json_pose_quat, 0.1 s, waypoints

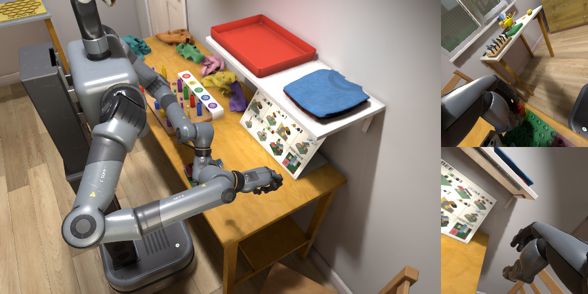R 419 -412 217, 47 -6 -88, 87 -15 47, 44, tips 17 16 124, 26 77 125, 6 77 125, -13 40 67. L 259 -203 51, 0 0 -100, 41 91 0, 23, tips 17 -28 123, 25 -68 124, 6 -67 124, -14 -43 56. Base. Camera 20 -904 1045, 29 63 -72, 91 -42 1
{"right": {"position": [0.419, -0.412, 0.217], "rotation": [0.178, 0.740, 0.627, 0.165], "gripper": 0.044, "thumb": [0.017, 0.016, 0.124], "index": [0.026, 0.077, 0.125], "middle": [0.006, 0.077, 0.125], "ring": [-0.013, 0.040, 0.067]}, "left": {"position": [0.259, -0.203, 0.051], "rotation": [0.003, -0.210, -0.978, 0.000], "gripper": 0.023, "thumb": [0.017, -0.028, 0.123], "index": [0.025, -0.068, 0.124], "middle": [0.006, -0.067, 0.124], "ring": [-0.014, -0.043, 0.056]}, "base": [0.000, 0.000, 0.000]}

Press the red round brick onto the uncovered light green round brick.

{"right": {"position": [0.419, -0.413, 0.217], "rotation": [0.177, 0.741, 0.627, 0.164], "gripper": 0.045, "thumb": [0.017, 0.015, 0.124], "index": [0.027, 0.077, 0.125], "ring": [-0.013, 0.041, 0.066]}, "left": {"gripper": 0.008, "thumb": [0.020, -0.053, 0.114], "index": [0.024, -0.053, 0.120], "middle": [0.006, -0.054, 0.119], "ring": [-0.013, -0.043, 0.057]}}
